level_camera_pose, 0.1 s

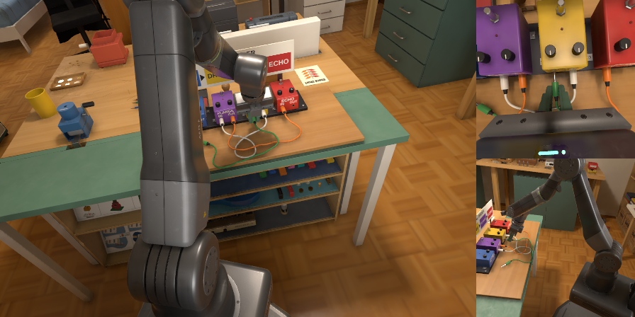R -22 574 759, -5 94 35, 99 0 15, 12. Camera 631, -9 70 71, 99 13 0
R494643440495594535599500515012

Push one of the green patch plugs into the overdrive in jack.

R494643444495594535599500515000
